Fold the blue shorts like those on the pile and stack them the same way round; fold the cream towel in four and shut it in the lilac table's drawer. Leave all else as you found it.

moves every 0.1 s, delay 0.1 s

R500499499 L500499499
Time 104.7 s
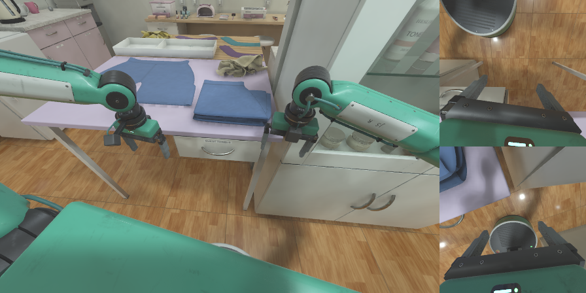C549 R550601331500600501596500472110e631566290 L443603333500600501404500527110e363515297 E515549

R501498499 L500498499
R501495499e500496500 L500495499e502495502
R501490499e500491500 L501490499e502490502
R500486499e500487500 L501486499e502485502
R500483499e500484500 L500482498e501482502
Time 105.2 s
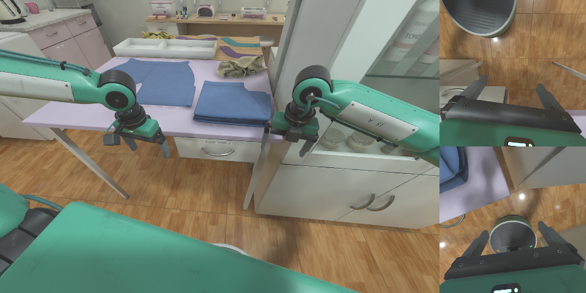C549 R550600331500600501596500472110e631564290 L443602333500600501404500527110e363514297 E515549

R500479499e500480500 L500478499e501478502
R501475498e500478500 L500475499e501477501
R501473498e500477500 L501473499e501477500
R500474499e499478501 L501474499e501478500
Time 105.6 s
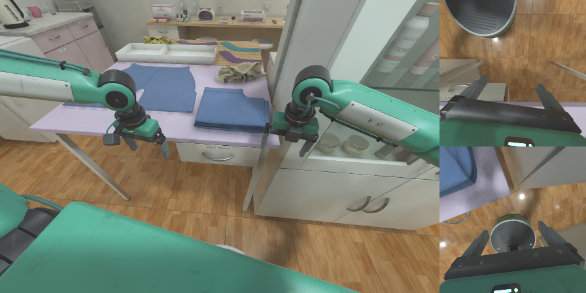C549 R550600331500600501596500472110e631564290 L443602333500600501404500527110e363513296 E515549

R500477499e499479501 L500477499e501478501
R500479499e500479500 L500478499e501478502
R501479499e500479500 L501478499e502477502
R501478499e500480500 L501478499e502478501
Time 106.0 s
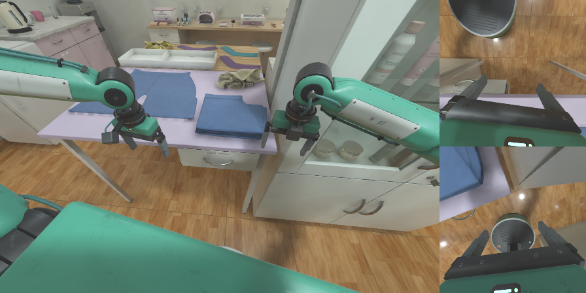C549 R550599331500600501596500472110e631564290 L443601333500600501404500527110e363513296 E515549

R501480499e500482500 L500481499e501480502
R500480499e500481500 L500480499e501479502
R500478499e500479500 L500477499e501478501
R500478499e500480500 L501477499e501479501
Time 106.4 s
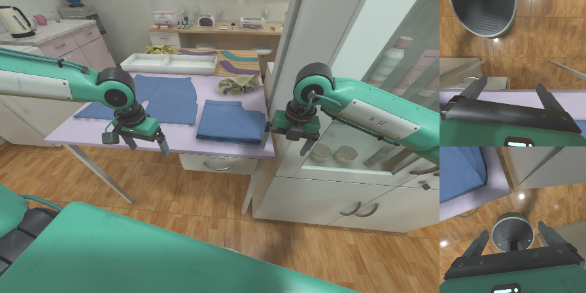C549 R550599331500600501596500472110e631563290 L443601333500600501404500527110e363513296 E515549

R500479499e500481500 L501479498e501480502
R501481499e500481500 L500481498e502479503
R501479499e500480500 L500479499e502478502
R500479498e500481500 L500479499e502479502
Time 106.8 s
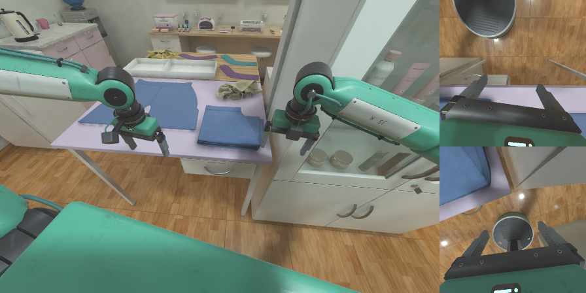C549 R550599331500600501596500472110e631564290 L443601332500600501404500527110e363513296 E515549

R500478498e500480500 L501478499e501479502
R501478499e500479500 L501478498e501478502
R501478499e500479500 L500478499e502478502
R501479499e500480500 L500478499e502478502
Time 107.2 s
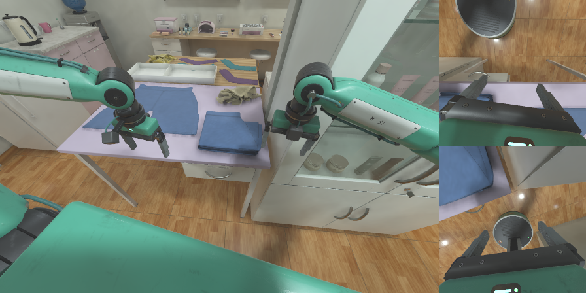C549 R550599331500600501596500472110e631563290 L443601332500600501404500527110e363513296 E515549

R500478499e500480500 L501477499e502478502
R500479499e500480500 L501479498e502479502
R500480498e500481500 L500480498e502479502
R501480498e500481500 L500479499e501479502
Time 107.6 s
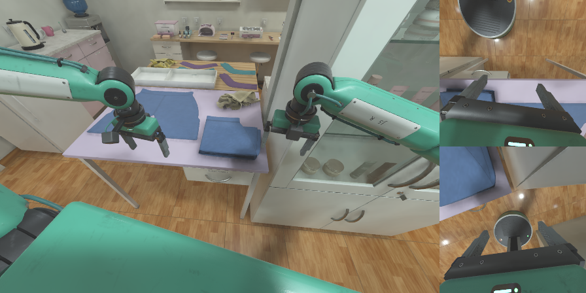C549 R550599331500600501596500472110e630563290 L443601332500600501404500527110e363513296 E515549

R501479499e500480500 L500478499e502478502
R501479499e500480500 L501479499e502478502
R500481499e500482500 L501482498e502480503
R500485498e500484500 L500486498e502481505
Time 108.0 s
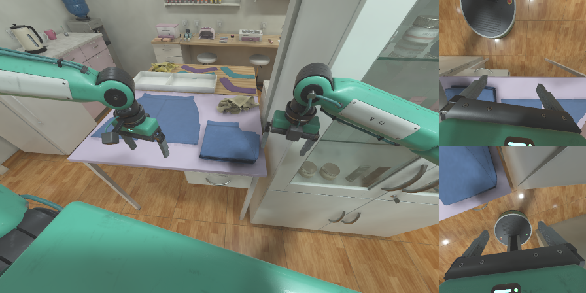C549 R550599331500600501596500472110e631564290 L443601333500600501404500527110e363513296 E515549

R501490498e500489500 L500490499e502486504
R501495499 L500494499e502493503
Le501499501
hold
